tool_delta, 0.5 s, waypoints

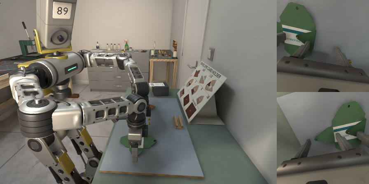R -8 460 509, 0 100 0, 7 0 100, 80. L 15 465 663, 0 100 -1, 7 1 100, 80. Base. Camera 494, 0 38 93, 100 0 0

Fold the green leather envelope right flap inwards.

R502422496500499500500 L500500503499501500501 B500500500
